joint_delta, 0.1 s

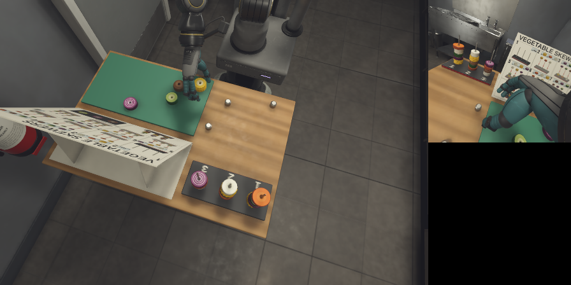R joints -7 -12 -30 124 36 37 -29, 438 -58 151, 8 38 -92, 98 -18 1, 57, tips 12 4 105, 18 74 105, 4 74 105. Torso joints 448. Base. Camera 771 81 690, -33 -10 -94, -32 95 1

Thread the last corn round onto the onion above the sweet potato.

R502509391549575567272499t500500500i500500500m500500500 B500500500
